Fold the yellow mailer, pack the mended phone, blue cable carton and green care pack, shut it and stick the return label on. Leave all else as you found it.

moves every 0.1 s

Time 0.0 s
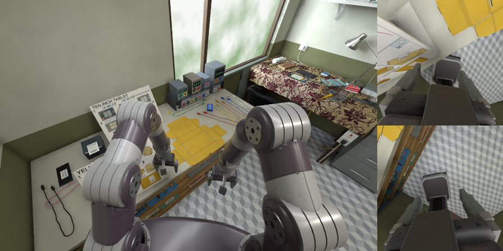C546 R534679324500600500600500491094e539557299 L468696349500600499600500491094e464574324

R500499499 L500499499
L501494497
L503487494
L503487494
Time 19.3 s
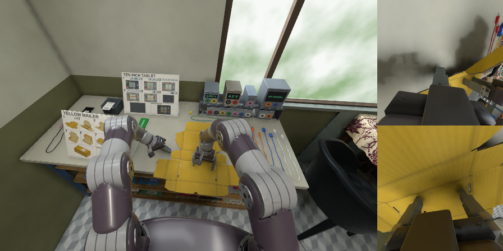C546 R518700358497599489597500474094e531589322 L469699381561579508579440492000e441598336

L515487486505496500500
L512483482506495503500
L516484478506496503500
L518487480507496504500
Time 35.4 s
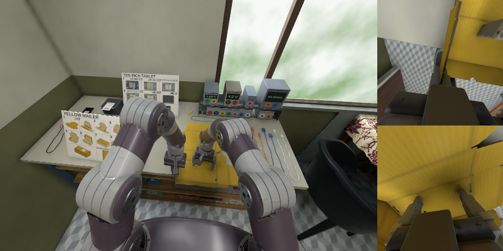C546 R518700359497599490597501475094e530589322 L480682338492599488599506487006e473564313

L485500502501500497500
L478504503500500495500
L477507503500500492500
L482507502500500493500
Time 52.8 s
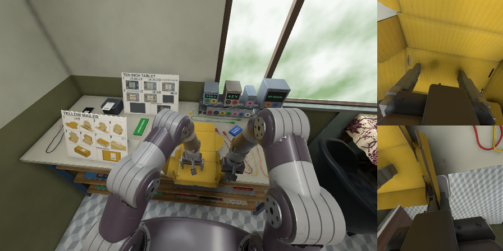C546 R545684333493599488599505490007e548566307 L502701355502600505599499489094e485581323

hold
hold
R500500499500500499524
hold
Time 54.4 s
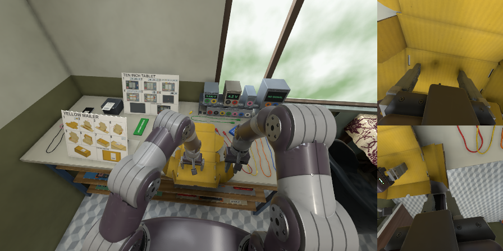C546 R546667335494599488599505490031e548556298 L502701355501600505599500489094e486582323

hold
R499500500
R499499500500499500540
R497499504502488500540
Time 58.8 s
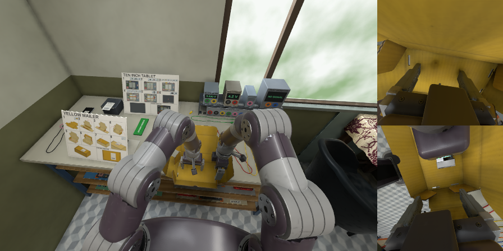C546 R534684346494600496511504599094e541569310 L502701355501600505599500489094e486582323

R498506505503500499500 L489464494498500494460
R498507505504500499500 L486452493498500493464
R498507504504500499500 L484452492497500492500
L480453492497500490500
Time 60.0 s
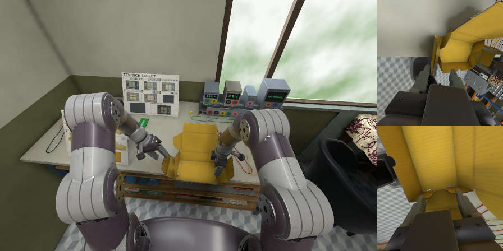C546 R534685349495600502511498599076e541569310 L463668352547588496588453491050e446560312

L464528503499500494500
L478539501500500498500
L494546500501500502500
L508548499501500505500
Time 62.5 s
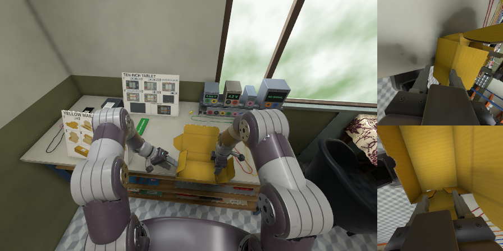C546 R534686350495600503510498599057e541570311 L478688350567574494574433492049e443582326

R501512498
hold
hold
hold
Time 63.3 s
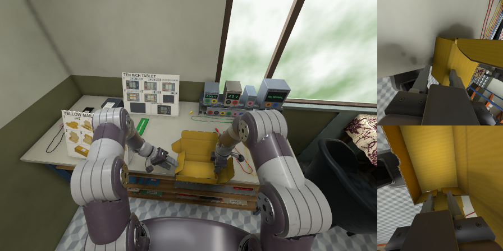C546 R534687350495600503510497599033e541571311 L478688350567574494574433492050e443582326

hold
hold
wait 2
L508496499500499500500
L516493498
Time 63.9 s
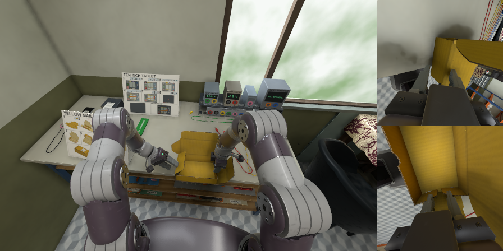C546 R534687350495600503510497599033e541571311 L479688350567574494574433493050e444581326

L520493497
L520494497500500501500
L514498498501500507500
L508503499502500515500
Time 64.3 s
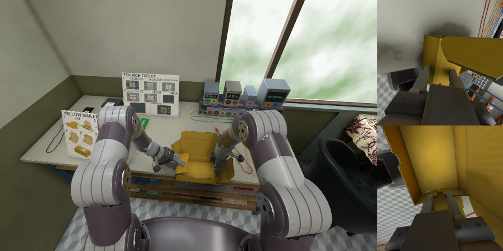C546 R534687350495600503510497599033e541571311 L486686349564577495577436492050e450578324

L505505499502500519500
L504504500502499519500
L502505500501499519500
L501505499501500519500
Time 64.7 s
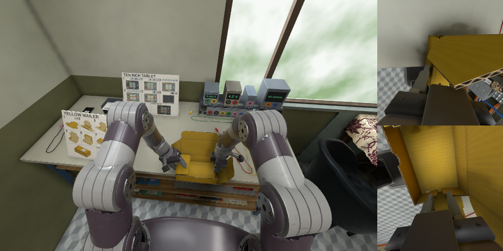C546 R534687350495600503510497599033e541571312 L487688349540592497591460492050e460572322

L501506499502500519500
L500507500502500519500
L496509501503500519500
L492511503505500518500
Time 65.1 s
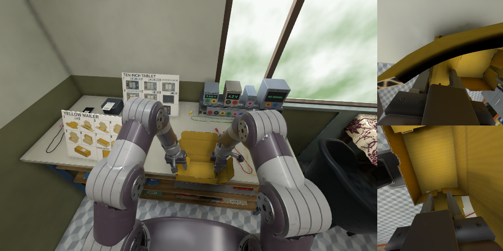C546 R534687350495600503510497599033e541571312 L486690349516599499598484490050e470570322

L490511507508499514500
L491510510511499510500
R501509497 L493508511513500508500
L497505513514500506500
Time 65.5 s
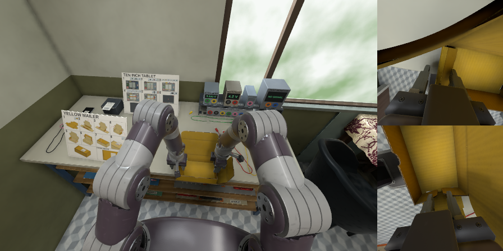C546 R534687350495600503510498599033e541571312 L483695353497599514599504490050e475573321

L499503515516500505500
L500501515518501502500
L500501512519502500500
Re499506505 L499500508517502499500e486526460
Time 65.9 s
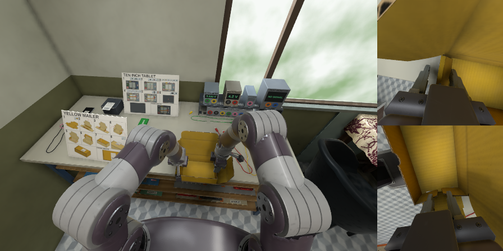C546 R534687350495600503510497599033e541571312 L483696359495592538599510490050e472582305

Re499505506 L498500506515501500500e491519473
L499500506514501500500e498509489
L501499507516501499500e502506498
L502499507518502497500e504508501
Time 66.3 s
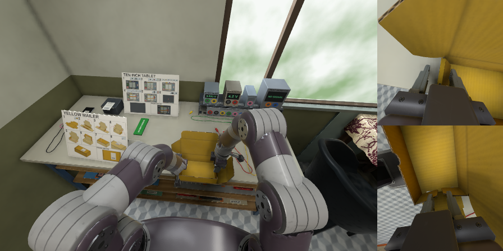C546 R534687350495600503510498599033e541571313 L482695362496581558599511491050e470587298

Re500506501 L502499505519502496500e505510505
L502500503517502496500e506510506
L502500501510501498500
hold
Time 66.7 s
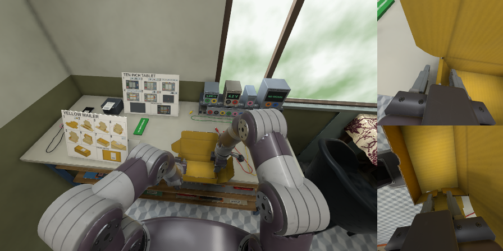C546 R534687350495600503510497599033e541570312 L483694363502566575599508490050e472590299

hold
hold
hold
hold
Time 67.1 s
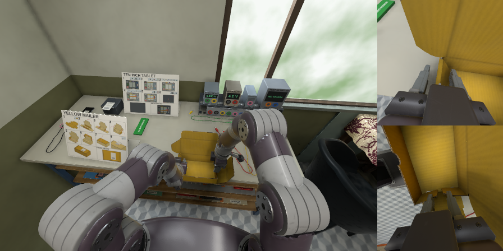C546 R534687350495600503510497599033e541571312 L483694363502566575599508491050e472591299

L499501500500500500460
L500501500500500500460
L500500500500500500470
hold
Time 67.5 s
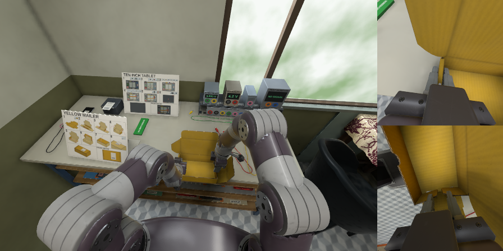C546 R534687350495600503510497599034e541571312 L483694363503566575599506490014e472591299

hold
hold
L500504501500500503497
L499507501e505505507
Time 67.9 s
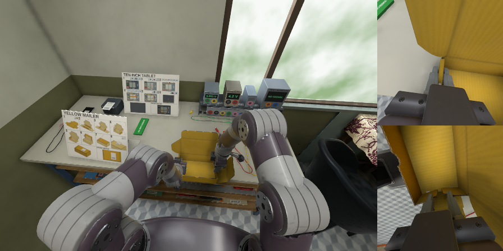C546 R534687350495600504510497599034e541571313 L483695363503566575599507490014e471591299

L499510501e506507510
L499512501499499502507e506508509
L499512501499500501507e505509507
L499510501500500501507e503509504
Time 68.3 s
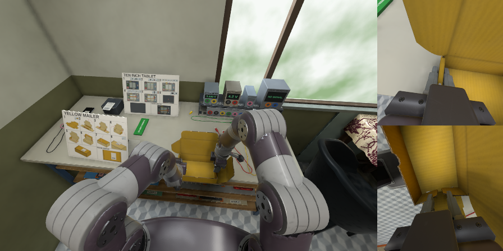C546 R534687351495600504510497599034e541571313 L483696364502567574599507490015e473591302

hold
hold
hold
hold
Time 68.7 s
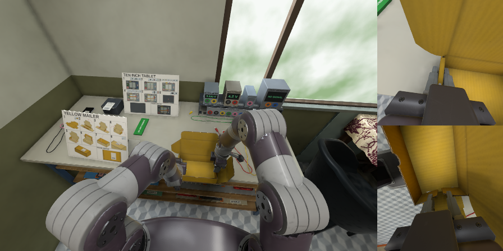C546 R534687350495600503510497599033e541571313 L483696363502568574599507490015e473591302

L500509502502500501510
L500511502502500501509
Le503511505
hold
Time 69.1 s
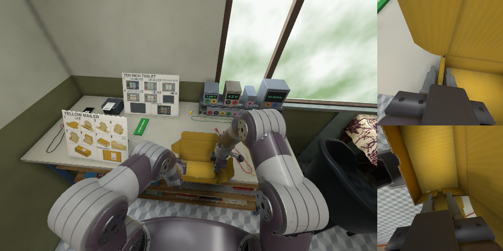C546 R534688351495600504510497599033e541571313 L483697363502569572599508490024e473591303

hold
hold
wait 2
R506487494498504501500e499505502 L500504503505500501486e504508504
R512466491497510504500e513477477 L499500503e504503504
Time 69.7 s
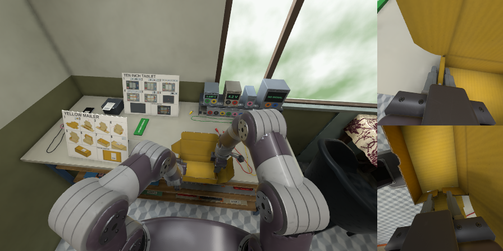C546 R535686349494600502513499599035e542570312 L483698363502569572599508490015e473591303

R519455492497520507500e521471472 L499499503
R524457492496528510500 L500499503
R526468496494533511500 L500499508504500501495
R527480500492535512500 L501500514
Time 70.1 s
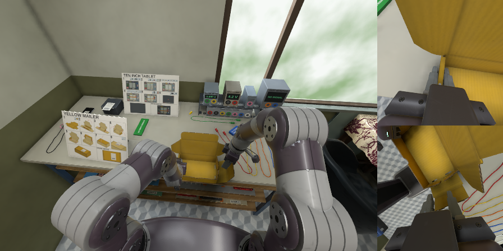C546 R544670346481598501548508588035e551560301 L483697364503567574599508489015e473591304

R526488503490535512500 L501501518
R525493505490535512500 L501502517501500501500
R524496505490535511500 L500503511
R522496505491533510500 L499505505
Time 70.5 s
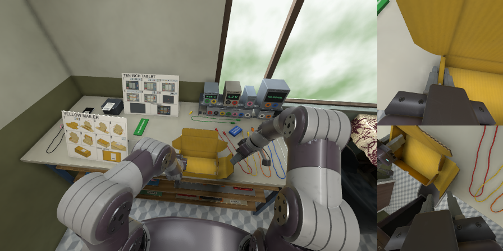C546 R555666348465594502581530550035e562561302 L483697369503568573599507489015e472592306

R513498503494520507500
R504499501498507503500
hold
hold
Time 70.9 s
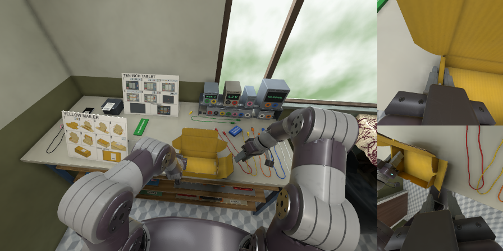C546 R558665348459591504587538533035e565562302 L483698370503569572599507489015e472592306

R507510500496509501515
R514519501492518502500
R516525502491522503500
R514528501491521503500
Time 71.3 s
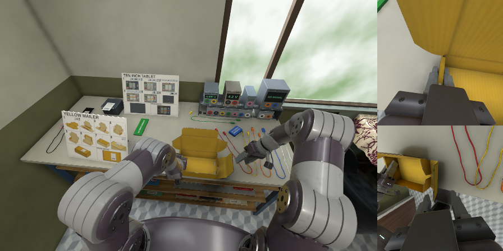C546 R563672349457590505590542510050e570567305 L483698370503569572599507489015e472592306

R505535501493517500500
R495541502495512497500
R486543502497506495500
R482540501499502495500
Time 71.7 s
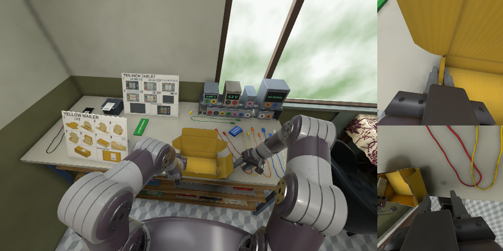C546 R562689350460591504591541489050e571578312 L483698370503569572599507489015e472592306

R484524501500500496500
R487506501501499499500
R483492501502500507500
R478485502502500515500
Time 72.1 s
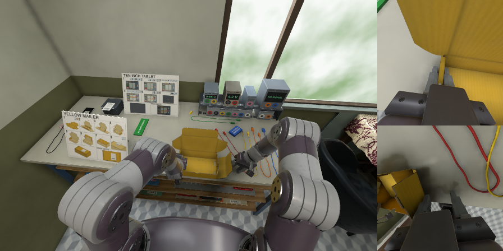C546 R556694351459591505590542489050e569581315 L483698370503569572599507489015e472592306

R474485503502500518500
R472488504502500517500
R471491504502500514500
R473494503502500511500
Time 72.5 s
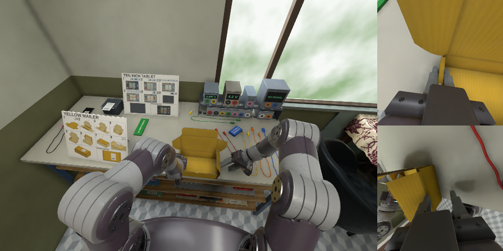C546 R545689352439579507578562490050e569583315 L483698370503569572599507489015e472592306

R483496502501500507500
hold
hold
R499500499
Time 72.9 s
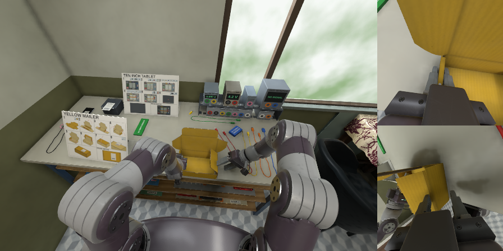C546 R541688353434575508574566491050e568585316 L483698370503569572599507489015e472592306

hold
R498500499
R491497501
R484493502500499500500
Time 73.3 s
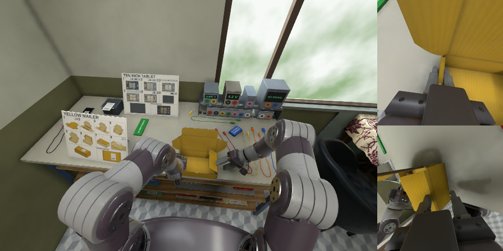C546 R538687353434575508574567491049e567584316 L483698370503569572599507489015e472592306

R479493502
R479495502500499498500
R486499501499500492500
R493503501499500485500
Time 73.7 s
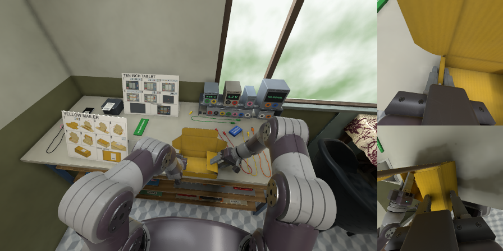C546 R532686354438578507577563491050e561581316 L483698370503569572599507489015e472592306

R496504500498500481500
R497504500497500480500
R498505499497500481500
R499506500498499481500
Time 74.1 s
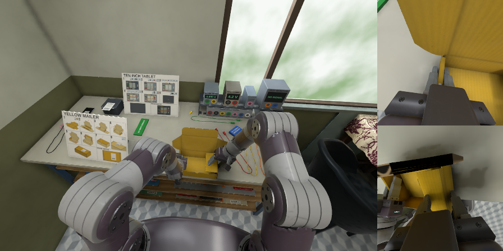C546 R531688354464593504593536489050e551575315 L484698370503569572599507489015e472592306

R500506500498499480500
R501507499498500480500
R505509500499500481500
R510511501501500482500
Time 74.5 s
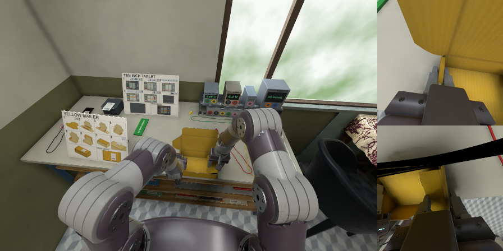C546 R533691354491600502599509489050e542574317 L484698370503569572599507489015e473592306

R513512505506501483500
R514511510511501485500
R510508513515500488500
R505505516517498490500
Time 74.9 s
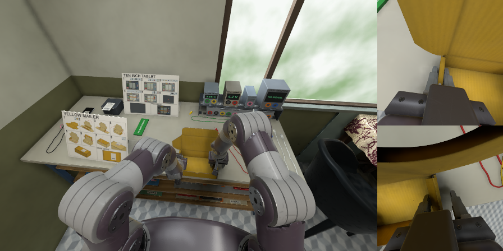C546 R537695358511598519599491489050e537577317 L484698370503569572599507489015e473592306

R502502515518498494500
R502500514520498496500
R502499511520499497500
R502499508519499497500
